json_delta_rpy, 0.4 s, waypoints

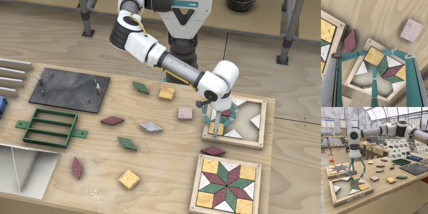R 539 173 41, 0 0 -100, -100 8 0, 61, tips 0 -37 199, 32 18 199, -32 18 199. Base. Camera 1548 94 1446, -61 -8 -79, -12 99 -1

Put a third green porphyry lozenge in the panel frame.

{"arm": {"position": {"x": 39.6, "y": -140.2, "z": 29.7}, "rotation": {"roll": -0.2, "pitch": 0.3, "yaw": -15.8}, "grip": 0.33, "thumb": {"thumb_x": 0.0, "thumb_y": 1.0, "thumb_z": 0.0}, "index": {"index_x": -2.0, "index_y": -1.0, "index_z": 0.0}, "middle": {"middle_x": 1.0, "middle_y": -1.0, "middle_z": 0.0}}, "base": {"forward": 0.1, "left": -0.1, "turn_left": 0.0}}
